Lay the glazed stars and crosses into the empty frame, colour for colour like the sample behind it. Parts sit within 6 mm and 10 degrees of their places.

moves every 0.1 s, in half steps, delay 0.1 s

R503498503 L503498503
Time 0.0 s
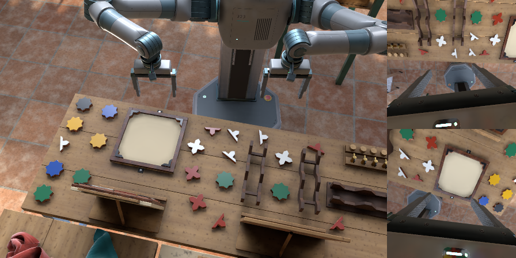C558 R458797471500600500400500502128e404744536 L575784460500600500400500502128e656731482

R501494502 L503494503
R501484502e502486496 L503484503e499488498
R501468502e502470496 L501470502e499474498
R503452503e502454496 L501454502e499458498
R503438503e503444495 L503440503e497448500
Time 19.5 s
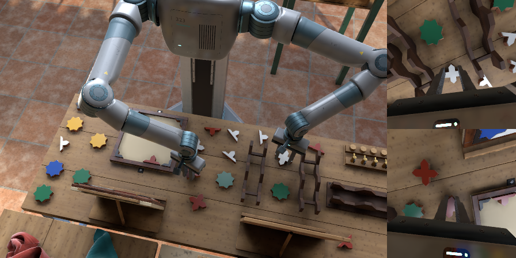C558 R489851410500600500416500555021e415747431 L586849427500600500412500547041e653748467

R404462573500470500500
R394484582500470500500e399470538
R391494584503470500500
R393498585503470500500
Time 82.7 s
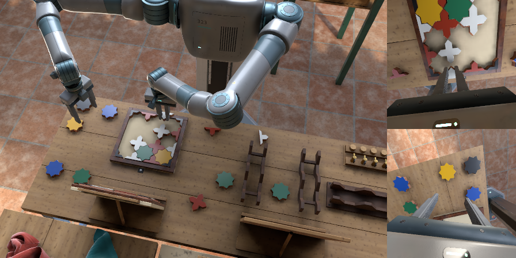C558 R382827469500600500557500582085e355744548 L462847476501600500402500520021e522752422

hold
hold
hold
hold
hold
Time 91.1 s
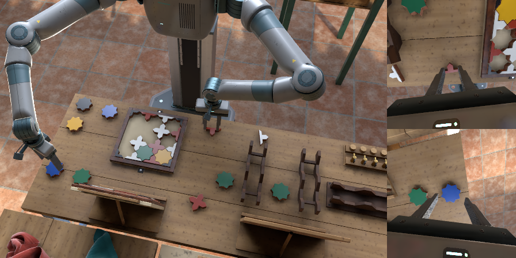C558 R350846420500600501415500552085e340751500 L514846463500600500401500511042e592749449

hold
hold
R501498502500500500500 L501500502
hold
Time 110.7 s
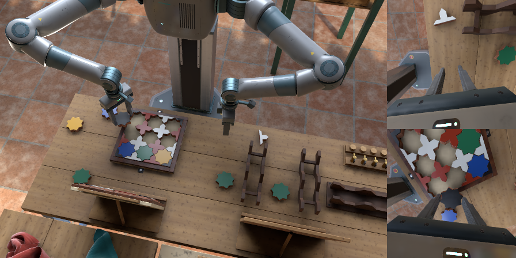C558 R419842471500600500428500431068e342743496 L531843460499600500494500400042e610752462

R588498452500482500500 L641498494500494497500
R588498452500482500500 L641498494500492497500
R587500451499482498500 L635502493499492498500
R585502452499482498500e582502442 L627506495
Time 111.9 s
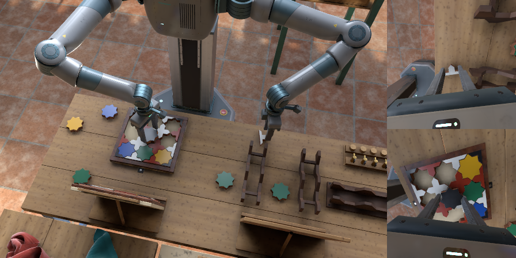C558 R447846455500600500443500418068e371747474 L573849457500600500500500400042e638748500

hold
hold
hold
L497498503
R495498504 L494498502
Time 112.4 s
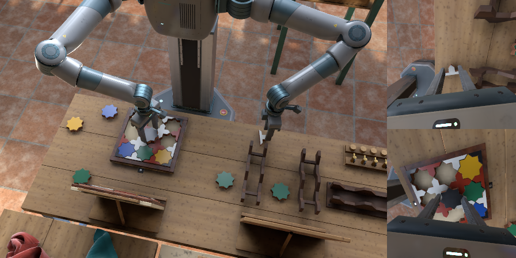C558 R448846455500600500443500418068e371747474 L573849457500600500500500400042e638748500

hold
hold
L497496503
Le496496493
hold
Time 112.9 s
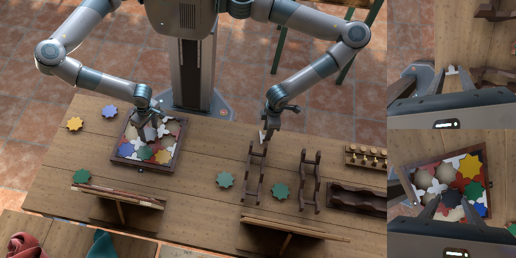C558 R447846455500600500443500418068e370747474 L572849457500600500500500400042e638748500

hold
hold
hold
hold
R500500503 L500510503
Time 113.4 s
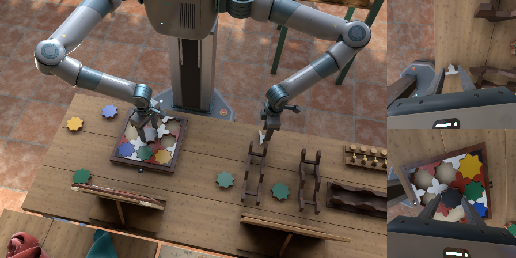C558 R447846455500600500443500418068e370747474 L572849457500600500500500400042e638747499

R500502503 L500522503
R500506503 L498524504
R498512501 L500520503
R498520501 L500522503
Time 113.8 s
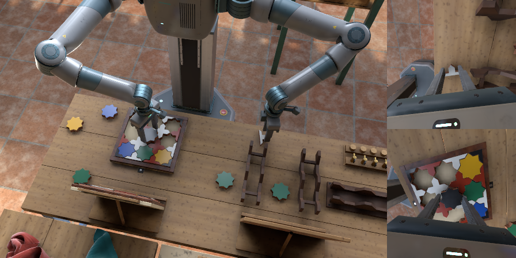C558 R447847455500600500443500418068e370747474 L572852457500600500500500400042e637748498

R498524501 L500530503
R500520503 L498528504
R498512501500502500510 L497518503500500500469
R497506503500502500508
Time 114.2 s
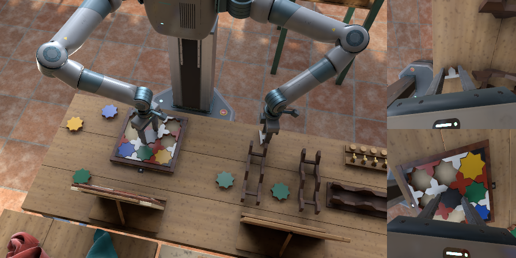C558 R447850455500600500443500418068e371750474 L572856458500600500500500400042e637749497

hold
R498500504
R498494501 L500494503
R494476500500504500500 L500474503
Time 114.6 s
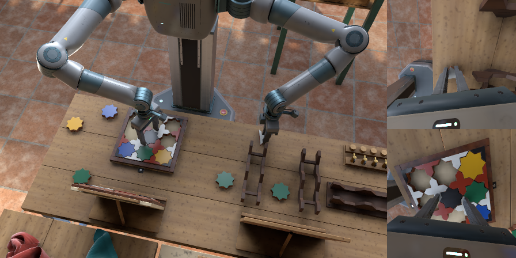C558 R447851455500600500443500418076e371750474 L572857458500600500500500400021e636750497

R490458495500510500500 L494448502
R474452485500520500500 L468428509
R459458477500526500508 L436422517500502500500
R447472469500530500500 L404440526500504500500e467498436
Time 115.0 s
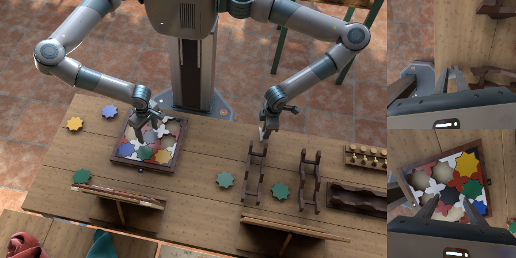C558 R445845454500600500437500422076e369747475 L570849458500600500500500400021e637748498

R441484464500532500500 L381464532500506500500e447502403
R438492461500532500500 L369484534500506500500e426512382
R438496461500532500500 L363494537500506500500
R438496461500532500500 L365496538500506500500
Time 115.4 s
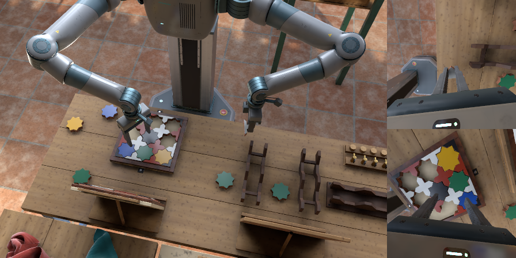C558 R436843448500600500425500434084e363745478 L552844463500600500498500400021e631749486

R439498462500532500500 L363498539501506502500
R439498462500532500500 L362498538501506502500e377536379
R439498462500534500500 L362498538501506502500e365534384
R438498461500532500500 L361498534500506500500e353532388
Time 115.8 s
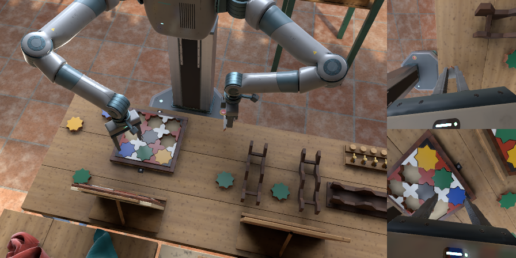C558 R426843441500600501414500449084e359745482 L530843468500600500494500400021e614754466

R439498462500532500500 L361498531498506501500e345530400
R439498462498532501500 L360498526498506501500
R439498462498532501500 L359498522
R439498462498532501500 L360496516500506500500
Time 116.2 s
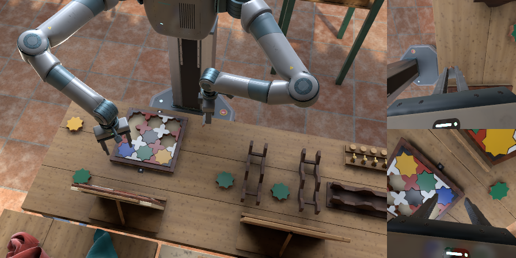C558 R417843435500600501406500465084e355745484 L508844473501600500491500400021e589759449

R438498461500532500500 L360498511500506500500
R438498461500532500500 L360498505500506500500e347514461
R441498461498532501500 L361498502500506503500e355510473
R441498461498534501500 L360498498500506503500e361506481
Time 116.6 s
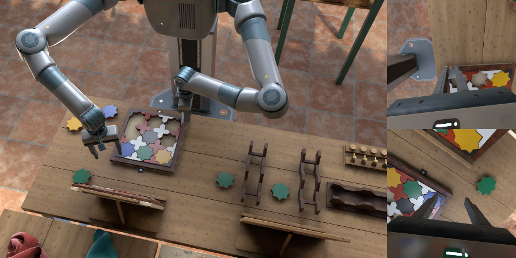C558 R406843428500600501402500482084e352746487 L485844474501600500488500401021e563763440

R442498462498534501500 L361496494500506503500e363502490
R441498461500532500500 L362498491
R441498461500532500500 L360498490498506501500
R441498461498532501500 L360498490
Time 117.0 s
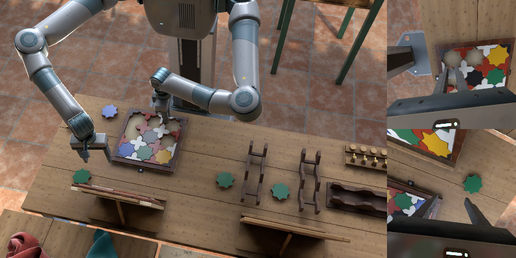C558 R397843422500600501400500501084e351746488 L462844473501600500485500401021e540764437

R441498461498532501500 L362496491498506501500
R441500461498532501500 L367498492500506503500
R442506462498532501500 L374500491500506503500
R448516466498532501500 L393508491
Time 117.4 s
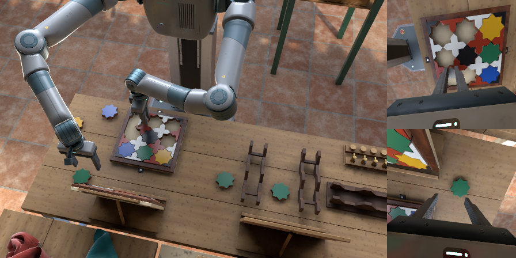C558 R387843415500600501402500519084e351747488 L440843471501600500482500402021e519764439

R456526469498530501500 L417516494498504501500
R470528480498522501500 L448520497
R485524489500514500500 L476520499
R497514497 L493514501
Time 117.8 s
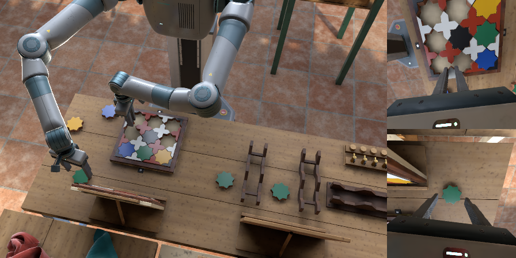C558 R380847410500600500406500534084e353751486 L426846470501600500480500402021e506766443

hold
hold
hold
hold
hold
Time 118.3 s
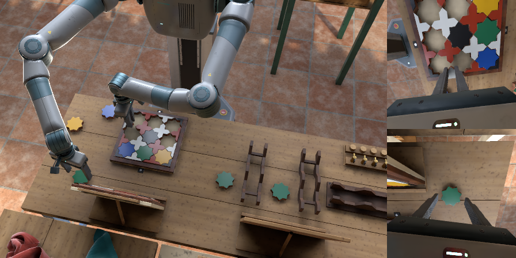C558 R379849410500600500406500535084e354752486 L426848470500600500480500402021e505767444

hold
R504496502e508498494 L506498500
R505496503e508494494 L507498499
Re508494494
R504496502
hold
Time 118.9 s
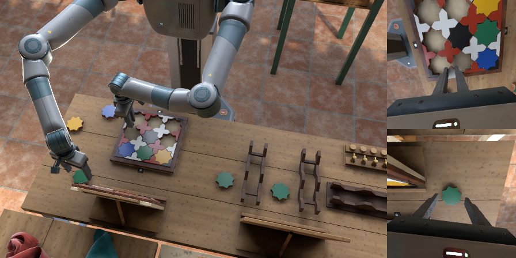C558 R380849410500600500406500535084e354751486 L426848470500600500480500402021e506767443

hold
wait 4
R501508502498500501500 L503510503
R501520502 L503522503
R503532503 L503534503
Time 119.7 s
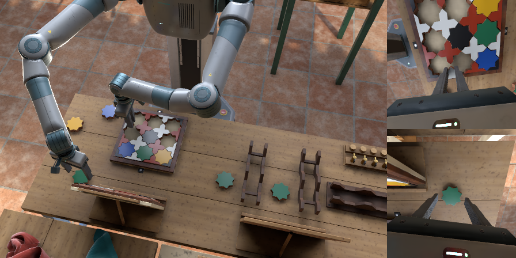C558 R380849410500600500406500535084e354751486 L426848470500600500480500402021e506767443

R501532502 L501536502
R503524503 L501526502
R503514503500500500474 L501514502501500502513
hold
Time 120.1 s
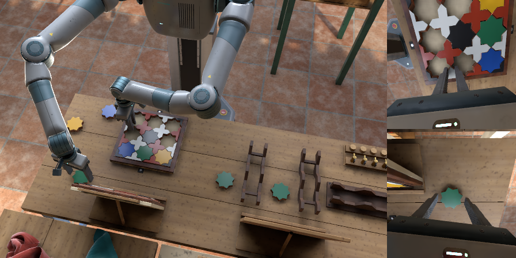C558 R380854410500600500406500535084e355754485 L427854470501600500480500402021e505770445

R503500500
hold
R503496500 L501494502
R503474500 L501474502
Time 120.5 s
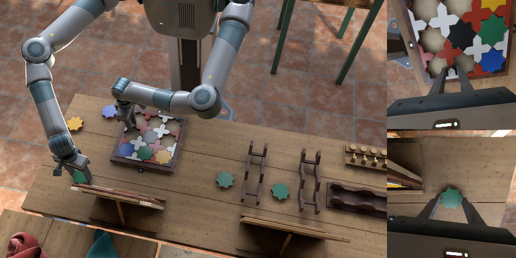C558 R380855410500600500406500535069e355754485 L426854470500600500480500402034e506771445

R504450502500502500500 L509450498
R512430511500512500500 L534434482498502501500
R523428525500522500500 L566434463
R536442540500528500500 L597452444500502500500
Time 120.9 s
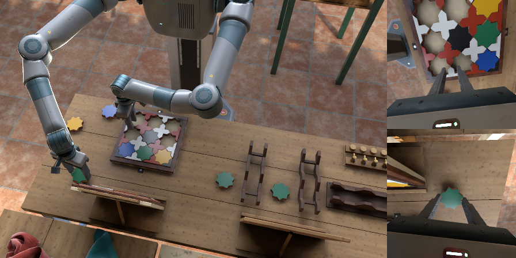C558 R380848410500600500408500538069e354751486 L429847468500600500479500402034e507767443

R547460549500532500500 L615472432500502500540
R553476557500532500500 L624490427502502499540
R556488560500534500500 L624496424500502500539
R560492562502532499500 L626498426500502497500
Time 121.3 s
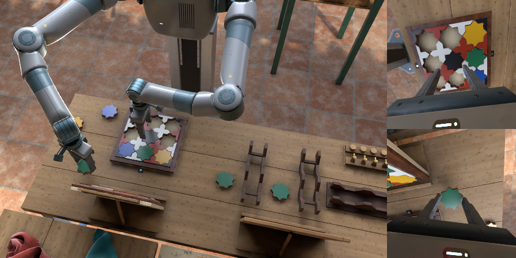C558 R388842418500600499416500554069e350746489 L446843457499600500478500402075e525762438

R560494562502532499500 L626498426499504498500e627478495
R560496562502534499500 L626498426
R559498563500534500500 L626498426
R559498563500534500500 L627498424500502500500
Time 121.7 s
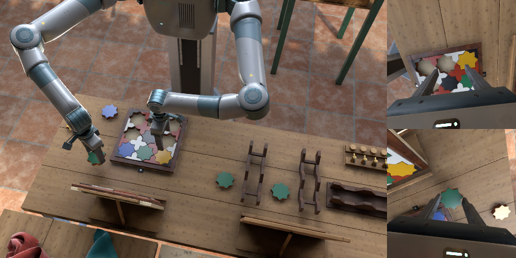C558 R397841427500600499427500569069e348744491 L466843445500600500476500403085e546759436

R559498563500532500500 L626498426
R560496562502532499500e505494493 L626498426500502500500
R560498562502534499500e509496492 L626498426e604482527
R559496560502534499500 L626498426500502500500
